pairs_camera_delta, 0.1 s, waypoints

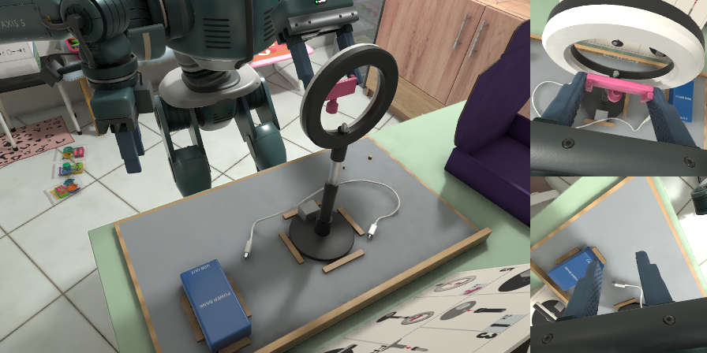R -200 -31 587, 2 80 60, -15 -59 80, 37. L 98 -133 545, 30 95 8, -88 30 -36, 64. Base. Camera 598, 3 -72 -69

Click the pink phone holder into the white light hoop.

R: position x=+0 y=+0 z=+0 rotation rx=+0.3 ry=-0.2 rz=-0.1 | L: position x=+9 y=+10 z=-10 rotation rx=+0.0 ry=+0.3 rz=+0.2 grip=-6 | base forward=+0 left=-1 turn_left=+0.0
